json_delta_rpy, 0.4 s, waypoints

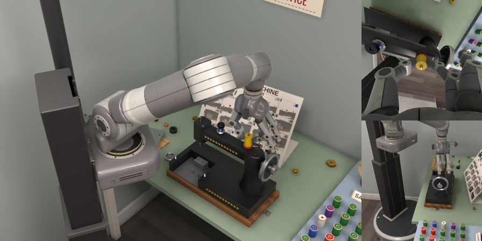R 500 4 298, 0 -1 -100, 71 -71 0, 23, tips 0 -25 175, 30 97 176, 0 21 177, -30 95 176. Base. Camera -83 -1069 1321, 24 75 -62, 95 -32 -2

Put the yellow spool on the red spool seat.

{"arm": {"position": {"x": -0.1, "y": 0.1, "z": 0.1}, "grip": 0.21, "thumb": {"thumb_x": 0.0, "thumb_y": -2.9, "thumb_z": 0.1}, "index": {"index_x": 0.0, "index_y": 3.0, "index_z": -2.0}, "middle": {"middle_x": 0.0, "middle_y": 5.5, "middle_z": 0.3}, "ring": {"ring_x": 0.0, "ring_y": 4.0, "ring_z": -2.0}}}
